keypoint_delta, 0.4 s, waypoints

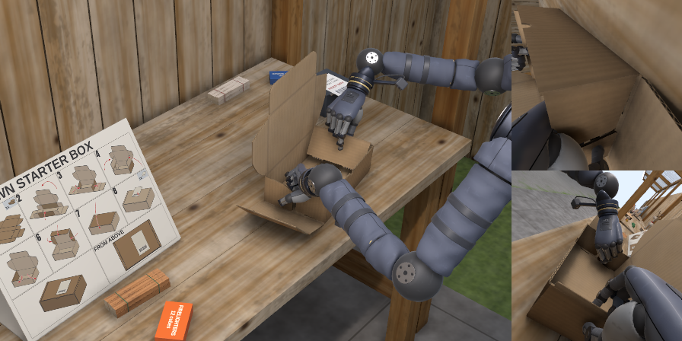R 234 1117 1701, -13 97 -21, -53 -25 -81, 9, tips 16 31 123, 16 65 125, 7 44 69, -10 41 61, -22 40 56. L 73 1156 1516, -72 64 26, -47 -18 -86, 0, tips 18 -35 107, 20 -49 107, 6 -46 63, -10 -43 56, -22 -42 51. Base. Camera 1180, 0 58 82, 100 -1 0

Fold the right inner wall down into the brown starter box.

R502522507489495481498497496t500510498i501489497m500500496r500501497l501502497 L499508499498498496502500504t505478483i503513493m500501500r500500500l500500500
